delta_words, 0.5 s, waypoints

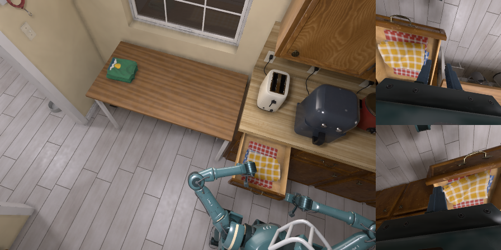R 662 1341 116, 7 98 20, -94 -1 35, 0. L 367 1284 273, 4 99 13, -94 0 34, 33. Base. Camera 2278, 2 91 42, 100 -2 0

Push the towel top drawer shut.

R left 30 down 59 near 17 tipaway 4 tipright 2 L right 0 B500500500
